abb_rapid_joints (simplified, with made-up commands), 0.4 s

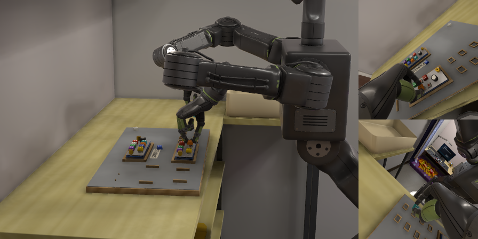R joints 106 43 -111 99 123 -107 -136, 371 -247 91, 2 -3 -100, -98 -20 -1, 2, tips 15 35 124, 16 59 126, 7 45 65, -10 42 58, -22 41 52. L joints 99 14 -101 128 58 -94 117, 364 -5 69, 0 0 -100, -100 -2 0, 3, tips 15 -34 125, 16 -59 126, 6 -45 65, -10 -41 58, -22 -41 52. Torso joints 341. Base. Camera 174 1693 581, 13 -96 -26, -99 -13 0
T_ROB_R: MoveAbsJ [106.5,43.0,-111.1,99.3,123.4,-107.2,-136.4], v10, fine, tool0;
T_ROB_R: g_MoveTo 2.3;
T_ROB_R: Set_thumb [15.2,34.5,124.4];
T_ROB_R: Set_index [15.6,59.2,125.9];
T_ROB_R: Set_middle [6.8,44.6,64.6];
T_ROB_R: Set_ring [-10.4,42.1,57.6];
T_ROB_R: Set_little [-21.7,41.2,51.8];
T_ROB_L: MoveAbsJ [99.3,14.5,-100.9,128.3,58.3,-94.3,116.6], v10, fine, tool0;
T_ROB_L: g_MoveTo 2.6;
T_ROB_L: Set_thumb [14.8,-34.4,124.6];
T_ROB_L: Set_index [15.7,-58.7,125.7];
T_ROB_L: Set_middle [6.3,-45.1,65.1];
T_ROB_L: Set_ring [-10.3,-41.4,57.6];
T_ROB_L: Set_little [-21.5,-41.1,52.3];
Set_torso [341.2];
Set_base [0.0,0.0,0.0];

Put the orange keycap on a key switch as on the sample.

T_ROB_R: g_MoveTo 0.5;
T_ROB_R: Set_thumb [16.8,42.5,122.3];
T_ROB_R: Set_index [16.7,51.5,123.7];
T_ROB_R: Set_middle [6.7,44.6,64.5];
T_ROB_R: Set_ring [-10.6,42.4,57.6];
T_ROB_R: Set_little [-21.4,41.3,51.7];
T_ROB_L: MoveAbsJ [98.6,15.8,-101.1,129.4,56.7,-93.2,117.3], v20, fine, tool0;
T_ROB_L: g_MoveTo 0.0;
T_ROB_L: Set_thumb [16.8,-42.4,122.6];
T_ROB_L: Set_index [16.7,-51.2,123.6];
T_ROB_L: Set_middle [6.3,-45.0,64.9];
T_ROB_L: Set_ring [-10.5,-41.6,57.2];
T_ROB_L: Set_little [-21.0,-40.7,52.6];
Set_base [0.0,-0.1,0.0];
